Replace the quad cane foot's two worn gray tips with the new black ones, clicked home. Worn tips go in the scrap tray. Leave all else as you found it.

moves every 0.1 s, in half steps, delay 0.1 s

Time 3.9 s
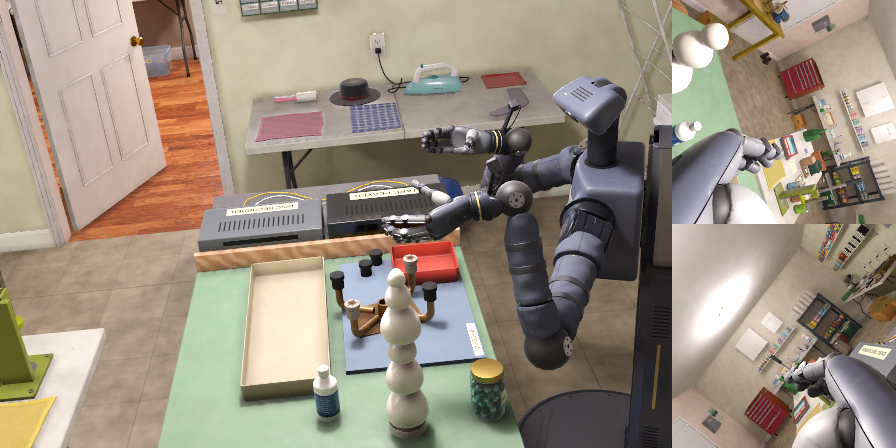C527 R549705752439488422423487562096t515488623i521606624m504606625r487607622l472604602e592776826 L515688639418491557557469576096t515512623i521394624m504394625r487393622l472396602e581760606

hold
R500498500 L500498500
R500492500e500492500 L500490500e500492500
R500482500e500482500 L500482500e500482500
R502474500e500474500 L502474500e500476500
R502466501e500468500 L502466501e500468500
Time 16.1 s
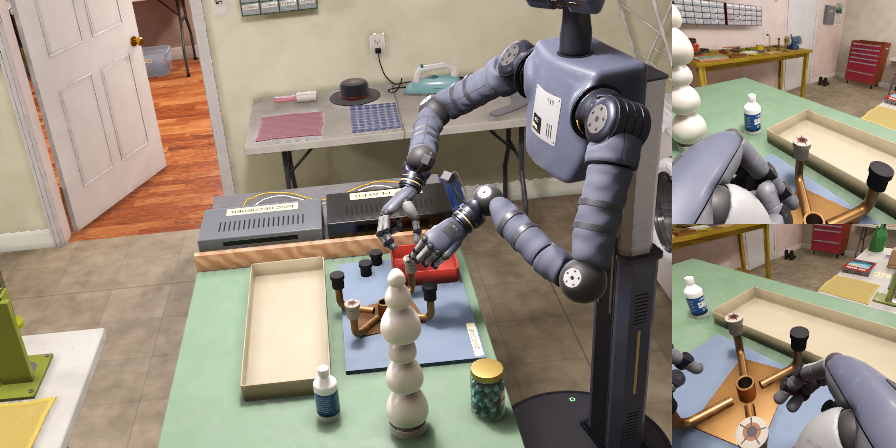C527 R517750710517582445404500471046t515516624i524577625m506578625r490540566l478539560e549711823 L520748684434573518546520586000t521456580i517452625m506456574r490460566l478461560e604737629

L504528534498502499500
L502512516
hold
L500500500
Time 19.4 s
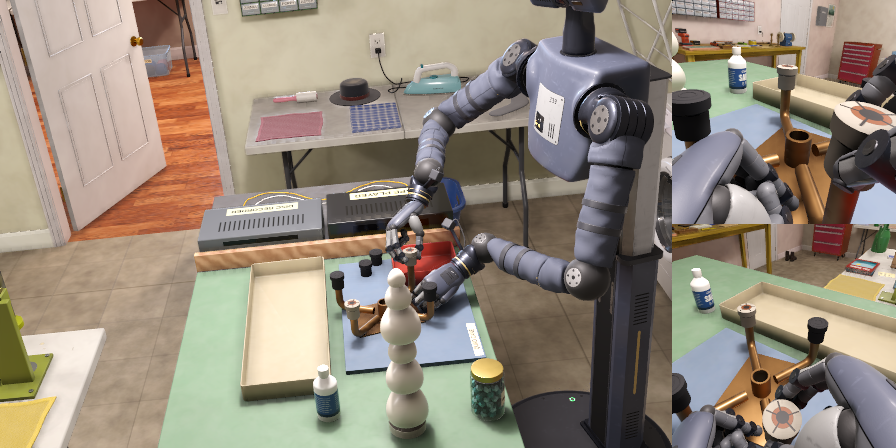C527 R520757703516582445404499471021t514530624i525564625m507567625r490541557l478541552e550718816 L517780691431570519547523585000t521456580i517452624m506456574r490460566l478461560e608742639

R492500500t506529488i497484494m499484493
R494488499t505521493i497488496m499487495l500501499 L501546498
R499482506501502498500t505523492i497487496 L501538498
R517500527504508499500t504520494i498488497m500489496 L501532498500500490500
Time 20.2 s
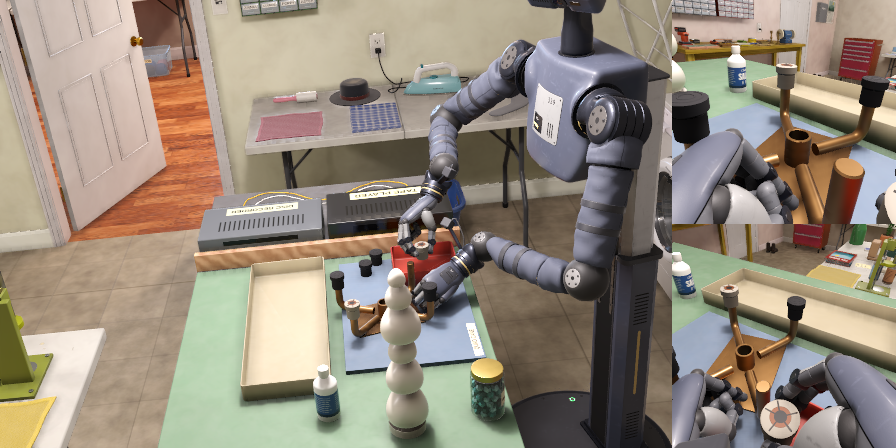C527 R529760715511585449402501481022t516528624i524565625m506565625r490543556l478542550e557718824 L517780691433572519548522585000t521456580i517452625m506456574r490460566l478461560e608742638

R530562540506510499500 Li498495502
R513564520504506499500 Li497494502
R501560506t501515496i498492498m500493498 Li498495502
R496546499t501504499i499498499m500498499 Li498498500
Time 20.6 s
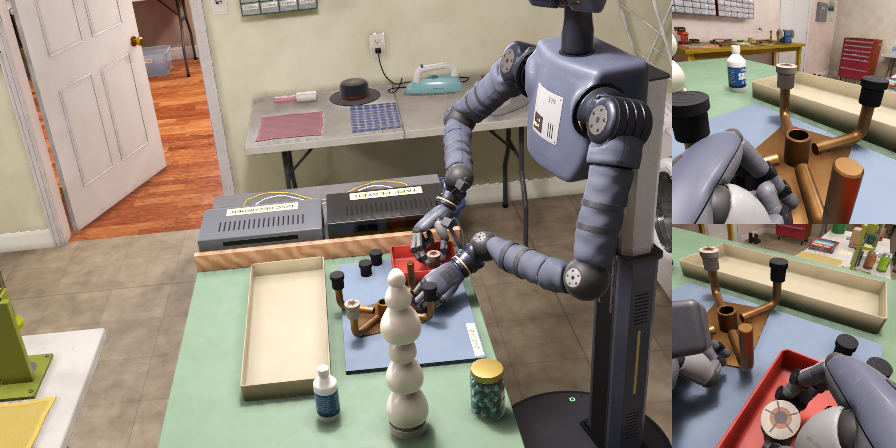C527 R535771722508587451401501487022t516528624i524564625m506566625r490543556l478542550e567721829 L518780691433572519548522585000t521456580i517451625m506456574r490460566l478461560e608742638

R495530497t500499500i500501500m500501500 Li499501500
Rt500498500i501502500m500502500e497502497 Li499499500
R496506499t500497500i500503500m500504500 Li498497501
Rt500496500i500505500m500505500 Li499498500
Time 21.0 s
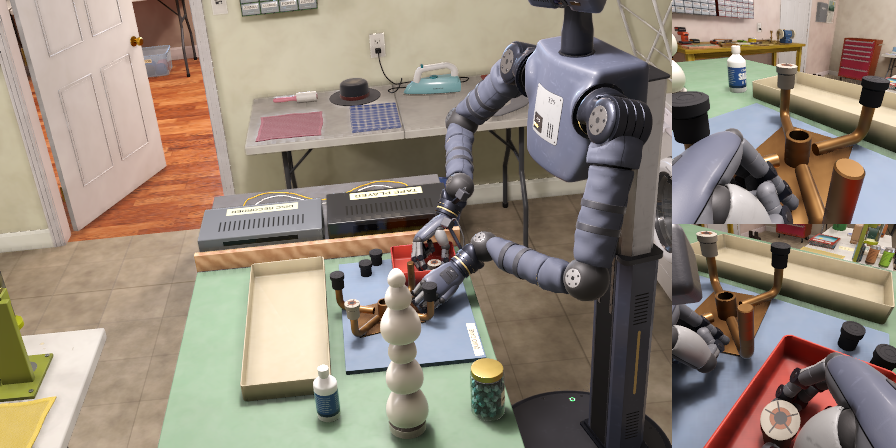C527 R535778722508587451401502487027t515525624i525566626m506567625r490543556l478542550e568723828 L517780691433572519548522585000t521456580i517452624m506456574r490460566l478461560e608742638

Rt500493500i500509500m500509500r500499502l500499501
Ri500507500m500510500r500498506l501498505
Rm500509501r500498504l501498507 Li498496501
R495504497r500498507 Li499501500
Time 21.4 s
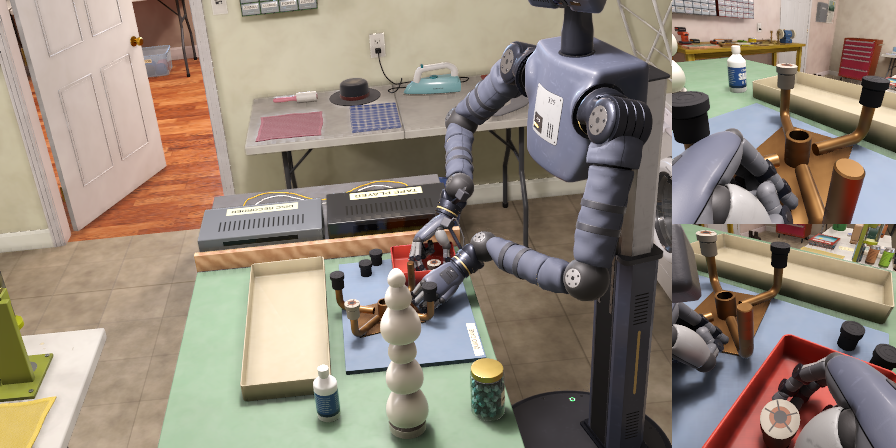C527 R535778722508587451401502487042t515519624i524575625m506576625r490541559l478541553e568723828 L517780691433572519548522585000t521456580i517451624m506456574r490460566l478461560e608742638

R493504497m500504501l500500503 Li500503499
Ri499500500r500500504l500500502 Li500504499
Rm500503501r500500502 Li500505498
Li500505498
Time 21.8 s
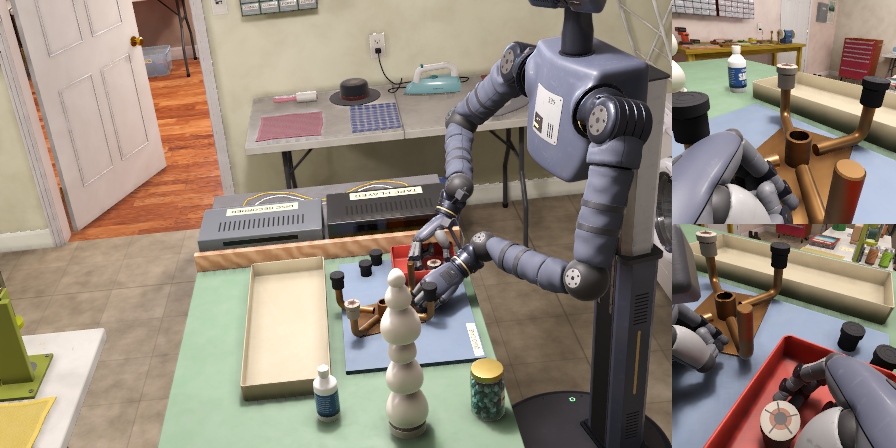C527 R535778722508587451401501487044t515518624i524575625m506578625r490540565l478540558e568723828 L517780690433572519548522585000t521456580i517452624m506456574r490460566l478461560e608742638

Li500503499
R496502499m500502501l501499501 Li500503499
R496492499 Li500504498
R494476499t500499500i500502500m499503501 Li501506497
R488454501m500499500
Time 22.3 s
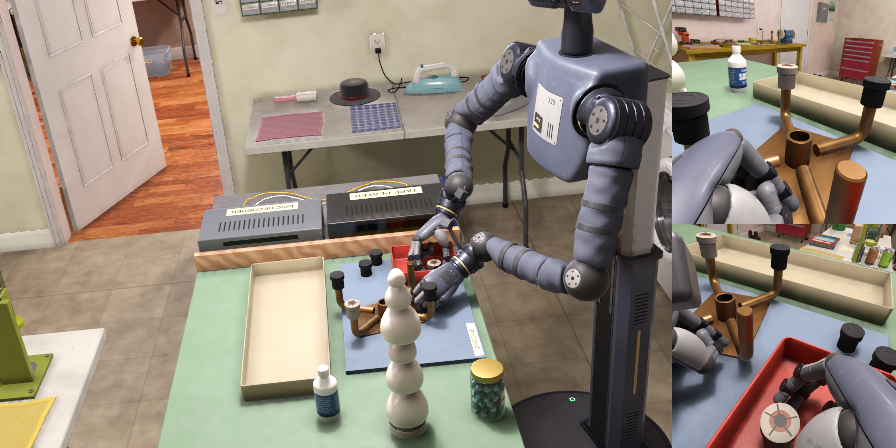C527 R535777722508587451401502487045t515518624i523575625m507579626r490540566l479539560e567723828 L517780690433572519547522585000t521456580i517453624m506456574r490460566l478461560e608742638

R471444507m500498500
R439454518502502501500m500497499
R410468529504504501500e464456512 Li501506498
R400474531504504501500e463456511 Li501507497
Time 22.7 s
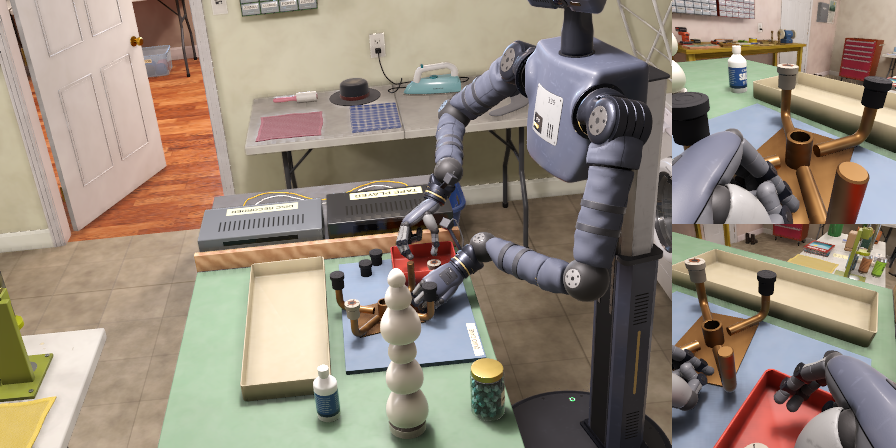C527 R526766725507588452401501488046t515517624i523577625m506578625r490540566l479539560e563717830 L517780690433572519547522585000t521456580i518454623m506456574r490460566l478461560e608742638

R399476532502504501500e469460507 Li501508496
R400478531502504501500 Li502511495
R404486530504504501500
R412508529504504501500
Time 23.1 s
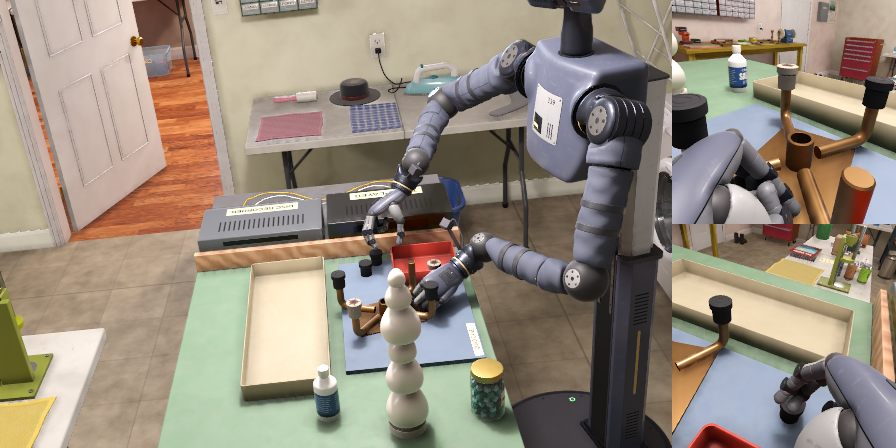C527 R504761732505589454400500491045t515517624i523577625m506577625r490540566l479539560e556709832 L517781690433572519547522585000t521456580i519460621m506456574r490460566l478461560e608742638

R425526523502504501500
R452532515502504501500 Li501504498
R475528508
R491518504 Li501503498
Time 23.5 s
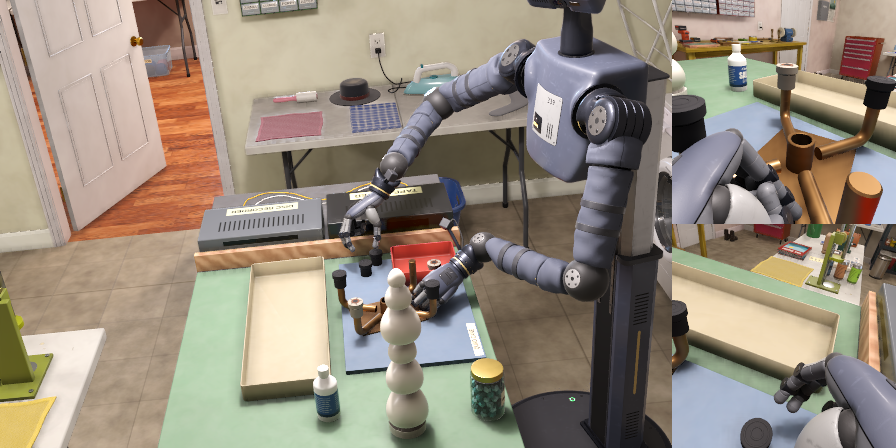C527 R491766737503590456400500493045t515517624i523577625m506577625r490540566l479539560e553708830 L517781690433572519548521585000t521456580i519463620m506456574r490460566l478461560e608742638

hold
Li500502499
R498500499 Li500499500
hold
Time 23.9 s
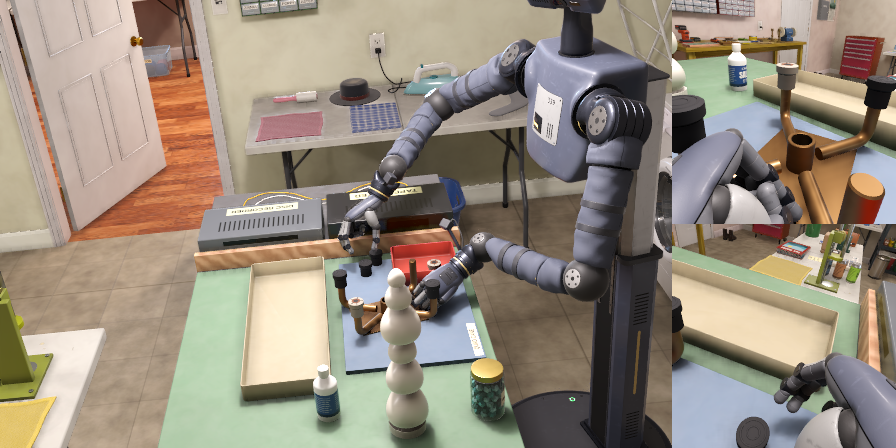C527 R490767737503590456400500494045t515517624i523577625m506577625r490540566l479539560e553708829 L517781690434572519548521585000t521456580i520464619m506456574r490460566l478461560e608742638

Li499500500
Li499499501
R498500499
hold
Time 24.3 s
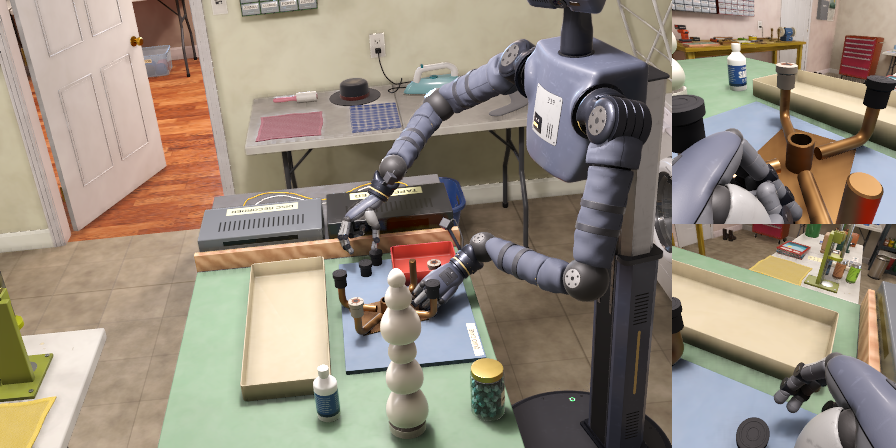C527 R490767737503590456400500494045t515517624i523577625m506577625r490540566l479539560e553708829 L517781690433572520548521585000t521456580i519463619m506456574r490460566l478461560e608742638

hold
hold
R499514496 Li499497501
R500526492
R501534487 Li498496502
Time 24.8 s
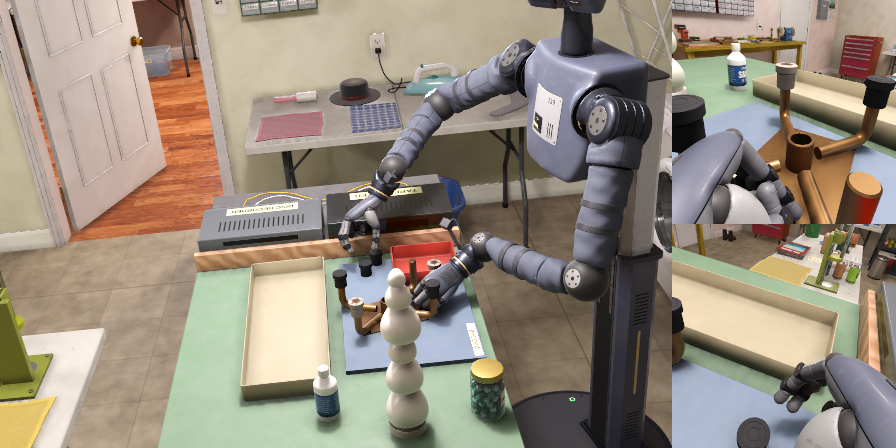C527 R491768737502590456400500494045t515517624i523577625m506577625r490540566l479539560e553709829 L517781690434572520548521585000t521456580i519463620m506456574r490460566l478461560e608742638

R499536486e496516482 Li498496502
R498536484
R497530486 Li498495502
R499526488
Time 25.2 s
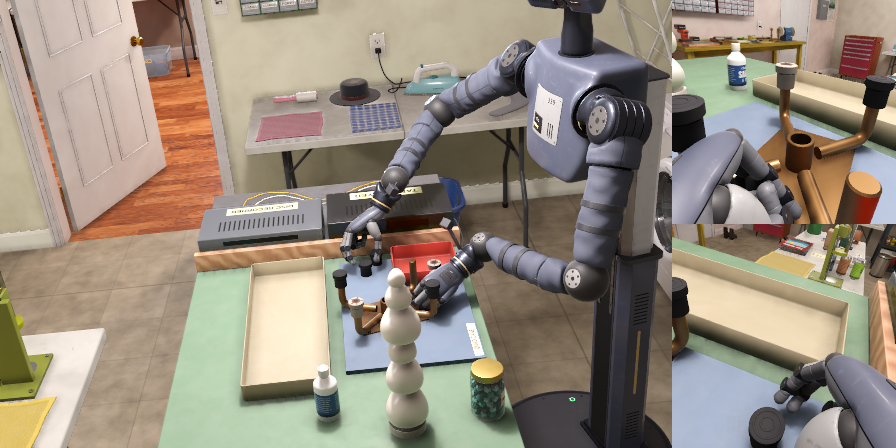C527 R491775734503590456400500493045t515517624i523577625m506577625r490540566l479539560e553713825 L517781690433572520548521585000t521456580i519462620m506456574r490460566l478461560e608742638

R498520490t500504500i500496500m500496500
R497512495t500512500i500488500m500489500
R498506499i500488500m500489500
R498504499t500507500i500492500
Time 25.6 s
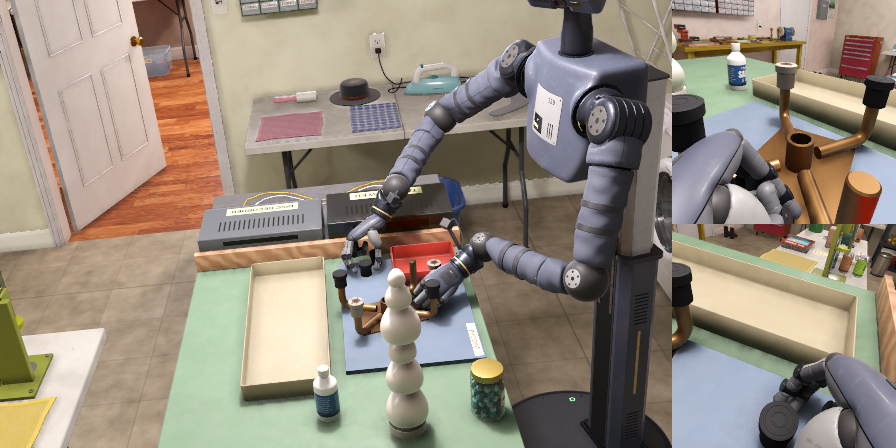C527 R491779732503590456400500493037t515521624i523573626m506573625r490540566l479539560e553715823 L517781691434572520548521585000t521456580i519462620m506456574r490460566l478461560e608742638

Rt500507498i500497499m500497499r500500499l500500499 Li498496502
Rt502520494i499491497m500493497r500500497l500500498
Rt503532487i498485494m500487494l500500497
Rt504531487i498483494m499486494r500500497 Li499497502
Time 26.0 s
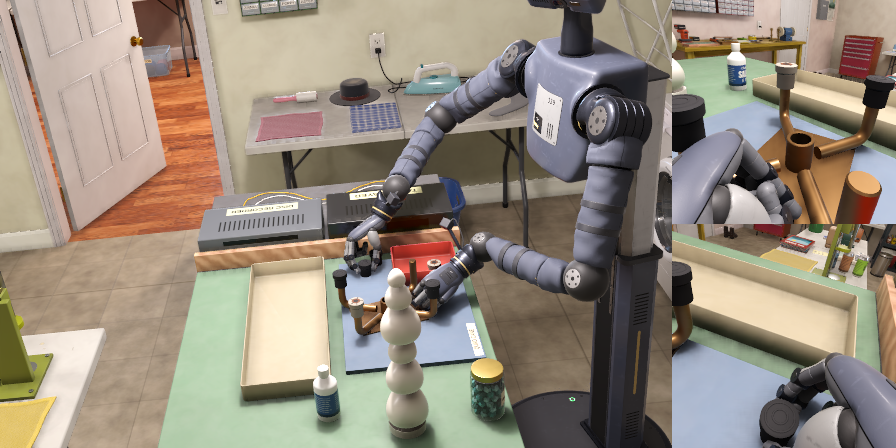C527 R491779732503590456400500494023t515528624i524566625m506566625r490540565l479539559e553716823 L517781691434572520548521585000t521456580i519462620m506456574r490460566l478461560e608742638

Rt503525490i498484495m499487495r500500497l501501497
R498494500t502520493i498486496m499489496r500500497
R498482499r500500497l501501498
R506468492500498500500t502519494i498488497m500491497r500500497l500500498
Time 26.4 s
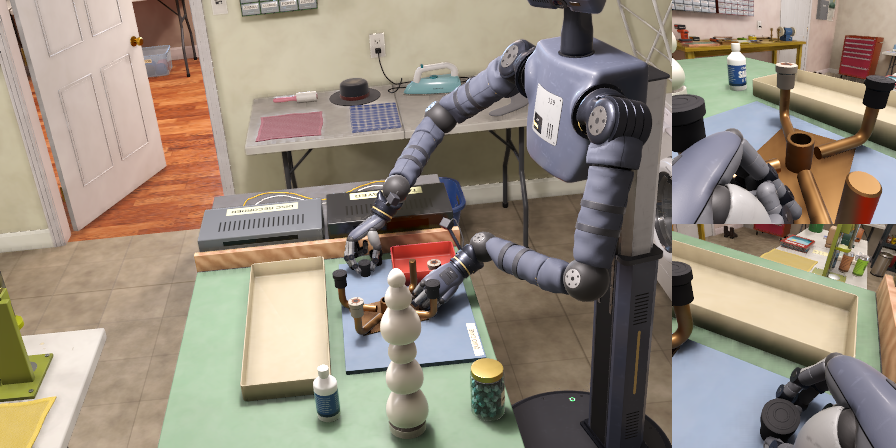C527 R491779732503590456400500493019t515531623i524565625m505564624r491540561l479540555e553715823 L517781690433572520548521585000t521456580i519462620m506456574r490460566l478461560e608742638

R525458482500494500500t502518494i498489497m500492497l500500498
R543450472500492500500t502517495m501493498r499501498l500500498 Li498496502
R555450463500490498500t502516495i499490497l500501498 Li498495502
R560450459500488498500t501515495i499491497m500494498e491490498
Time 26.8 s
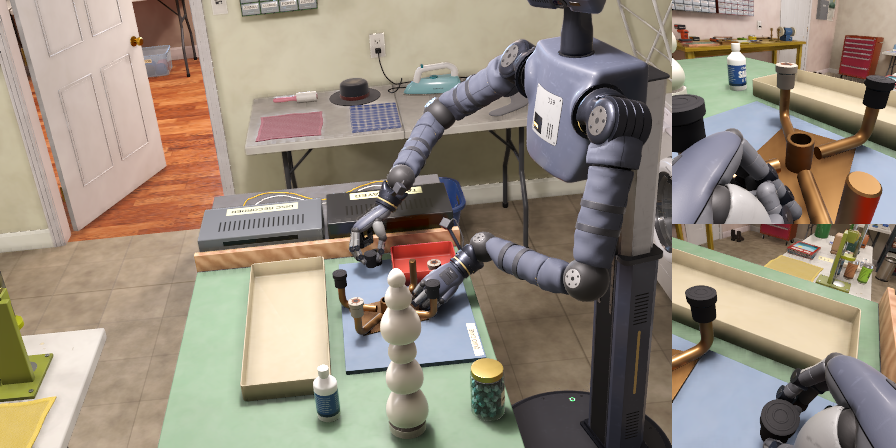C527 R497769728504590456401499490020t515530624i523565625m506564624r491540558l479540553e553713825 L517781690434572520548521585000t521456580i519462620m506456574r490460566l478461560e608742638

R560450457500488500500t501517495i499490497m499493497r500501499l500501499e488492494
R556452460500488500500t502519494i498489497m499492497r500501499
R555458463501488498500t502517495i498490497
R544466469501490498500t502520493i498488496r500502499
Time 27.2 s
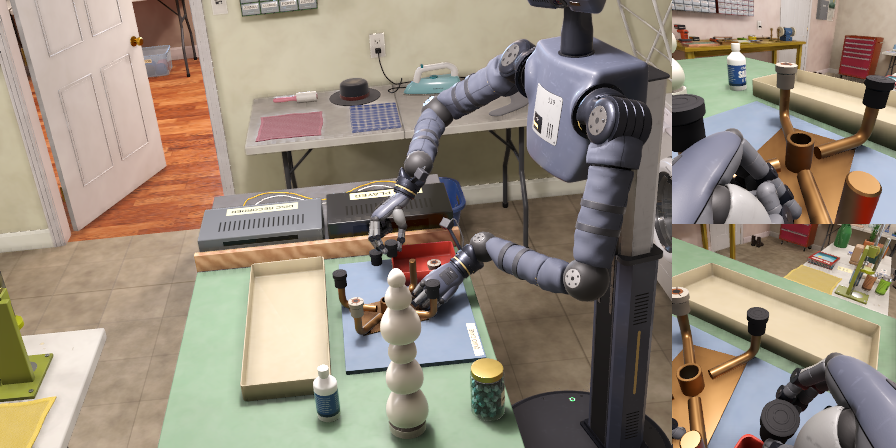C527 R511758719507590457402499481020t515530624i524565625m506564624r490541557l478541551e551712824 L517781691434572520548521585000t521456580i519462620m506456574r490460566l478461560e608742638

R528476477500494500500t502518494i499489497
R513486487500496500500t502515495i499491497m500494497
R503494495m500494498
Li499496502
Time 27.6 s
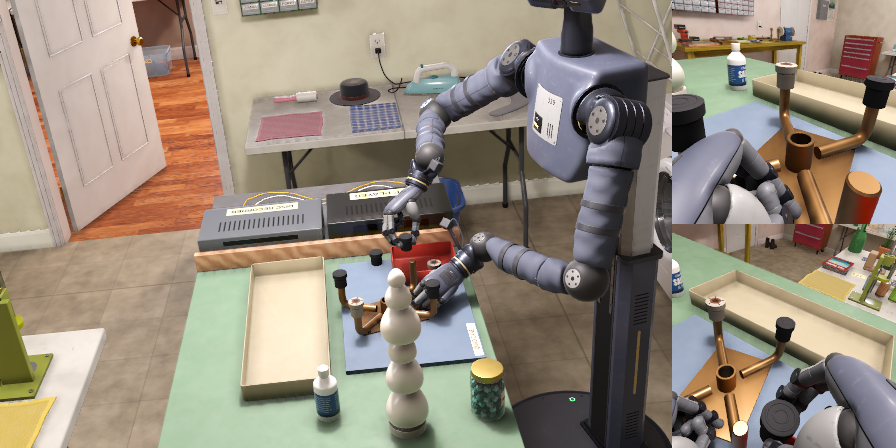C527 R518752715510590458403500477020t515530624i524565625m506564624r490543556l478541551e549713821 L517781690434572520548521585000t521456580i519462620m506456574r490460566l478461560e608742638

Rt501516495 Li499497502
Rt501517495i499490497m500493497
hold
hold
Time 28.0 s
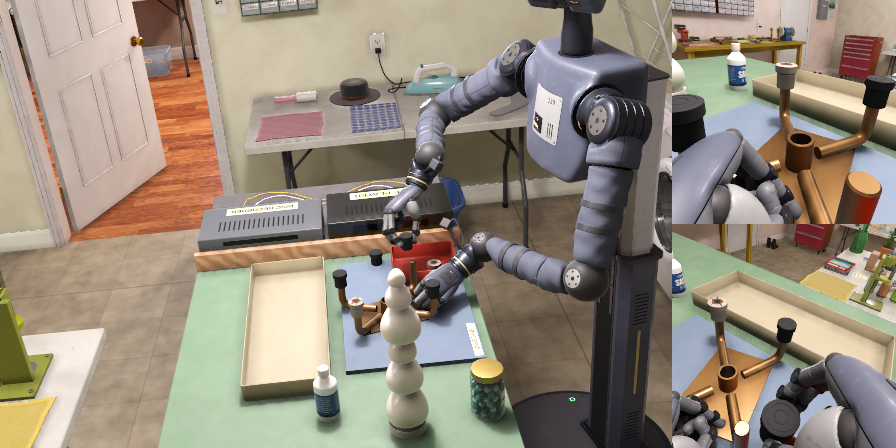C527 R518752714510590458403500476021t515530624i524565625m506564625r490543556l478541551e549713821 L517781690434572520548521585000t521456580i519462620m506456574r490460566l478461560e608742638

R498504500i498490497
hold
Li498496502
hold
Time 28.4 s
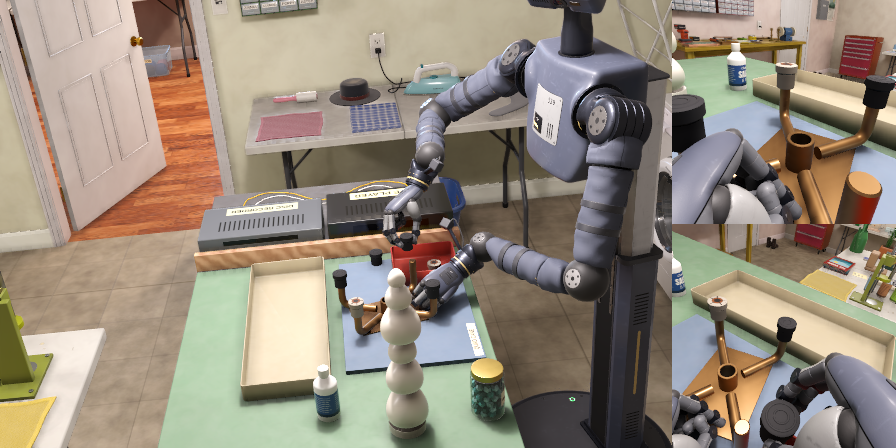C527 R518752714510590458403500476020t515530624i524565625m506564624r490543556l478541551e549713821 L517781690434572520548521585000t521456580i519462620m506456574r490460566l478461560e608742638

Li498495502
R497502497
R501504485
R504504472502500501500 Li498495503
R506506464505500503500
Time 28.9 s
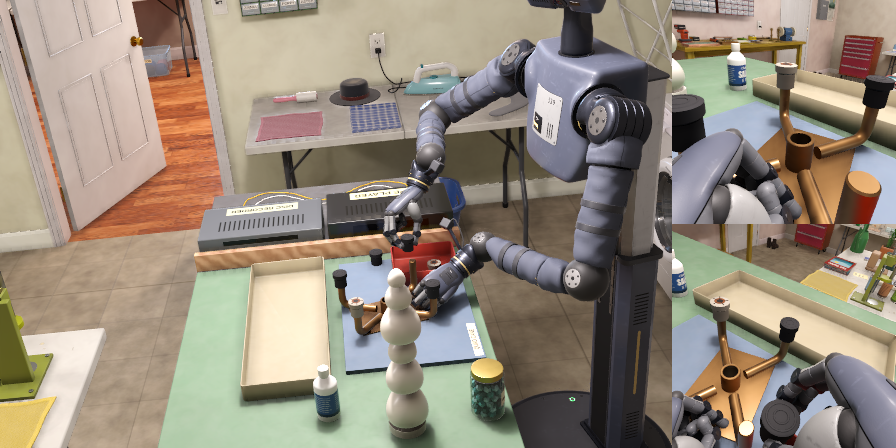C527 R519753713510590458403500476020t515530624i523565625m506564624r490543556l478541551e549713820 L517781691434572520548521585000t521456580i519462620m506456574r490460566l478461560e608742638

R507508459505500503500
R503510470
R501514487502500500500
R498516499e500500498
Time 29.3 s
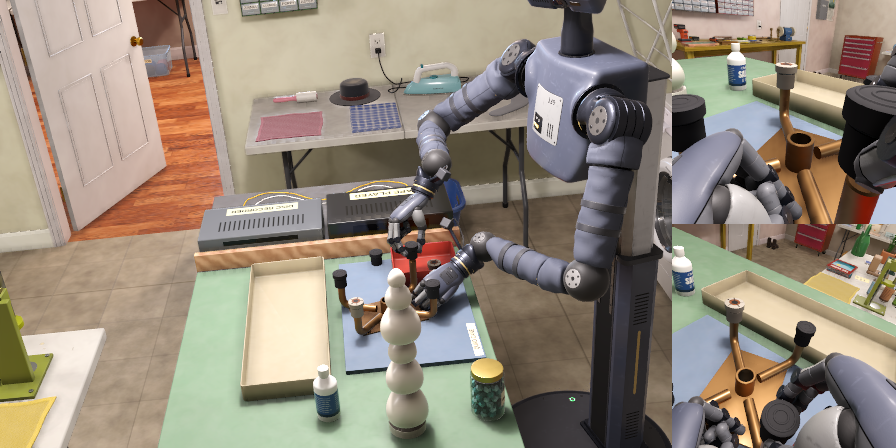C527 R521754706508591460403499476021t515529624i523565625m506564624r490543556l478541551e547718812 L517781691434572520548521585000t521456580i519462620m506456574r490460566l478461560e608742638

R498516500t502518494
R496514499 Li498494502
R498516499
Li497492503
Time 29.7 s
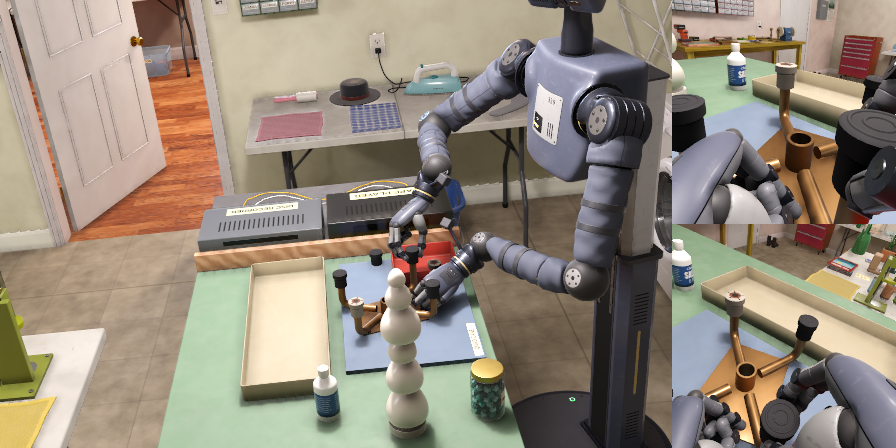C527 R521757706509592461403499476021t515529624i523565625m506564624r490543556l478541551e547718812 L517781691434572520548521585000t521456580i519461620m506456574r490460566l478461560e608742638

hold
hold
R496510499t503523492i498487496m500491497
R496518499
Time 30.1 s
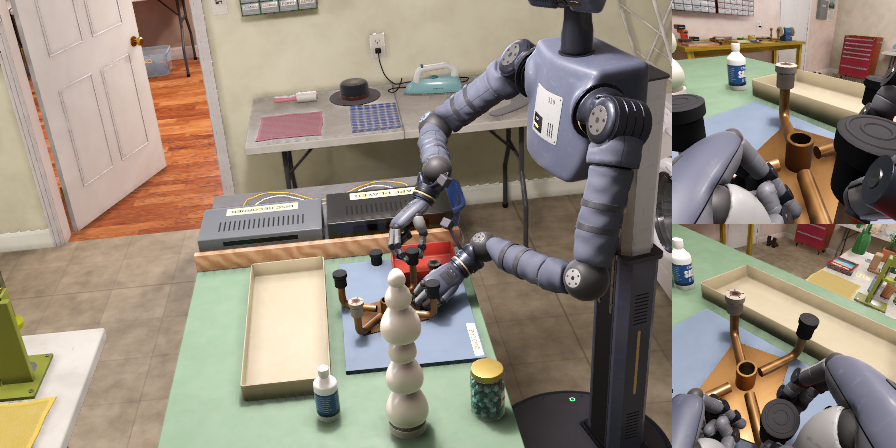C527 R521758706509592461403499476022t515529624i523566625m506565624r490543556l478541551e547719812 L517781691434572520548521585000t521456580i519461620m506456574r490460566l478461560e608742638

R496522499t503525491i498485495m500490496
R498528499t502529489i498484495m500488496 Li498493503
R498526499500500498500t503532487i498482494m500487495
R498530499t503533485i498481493m500486494 Li498494503
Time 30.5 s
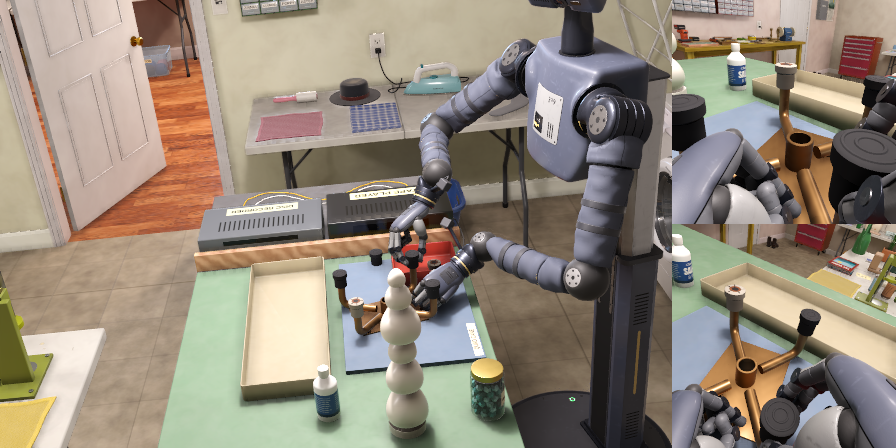C527 R521760706508591460403498476021t516529624i524566625m506564624r490543556l478541551e548720812 L518781691433572520548521585000t521456580i519460621m506456574r490460566l478461560e608742638

R496536499t503533486
R497538497i497482494 Li498495502
R497528497
hold
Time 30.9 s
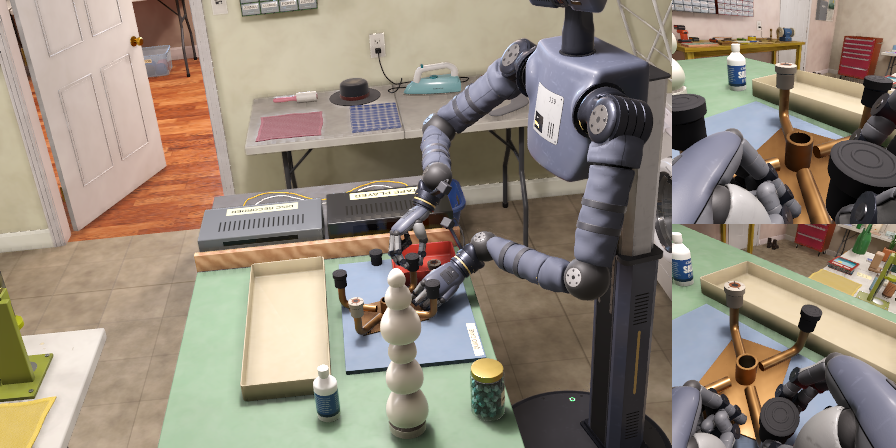C527 R521763706508591459403498476021t516529624i525565625m506564624r490543556l478541551e550720812 L518781691433572520548521585000t521456580i519459621m506456574r490460566l478461560e608742638

Li498496502
hold
R498526499 Li499497502
R498518499
R497510497 Li499497501
R497502497
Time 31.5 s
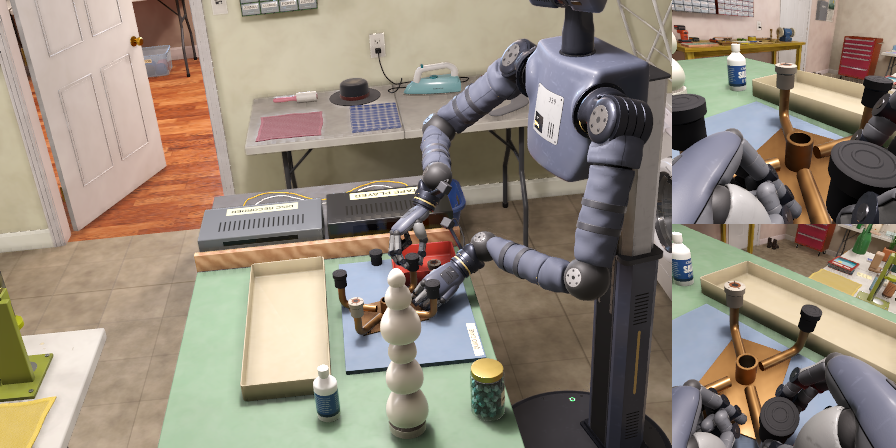C527 R521762706508591460403498476021t516529624i525565625m506564624r490543556l478541551e550721812 L518781691433572520548521585000t521456580i519461621m506456574r490460566l478461560e608742638

R497494497e491492498 Li498495502
R497494497
R497496497500500498500t504530488i497484495m500487494 Li498494503
Rt505533486i497482494m500485494
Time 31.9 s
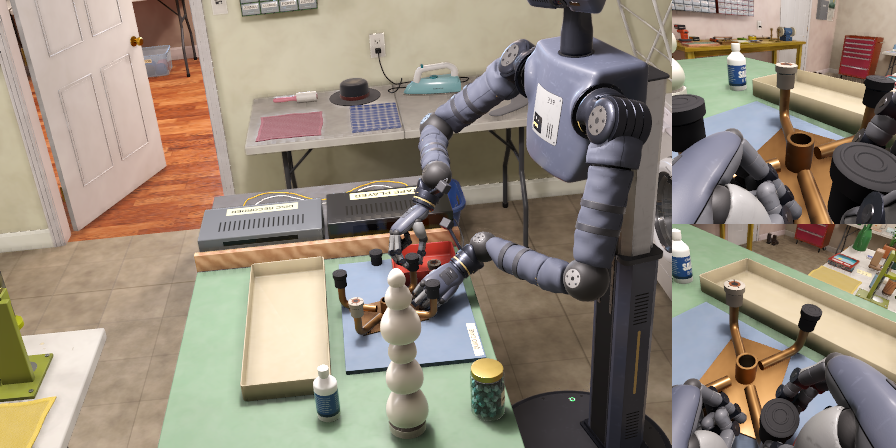C527 R521762706509592461403500476021t515529624i524566625m506565624r490543556l478541551e548720812 L517781691434572520548521585000t521456580i519462620m506456574r490460566l478461560e608742638

hold
Rt503526490i498486495m500488495 Li498493503
R497500497t501509498i499495499m500496499
Rt500499500i500501500m500501500
R498502499t500498500i500503500m500502500
Rt500497500i500504500m500504500
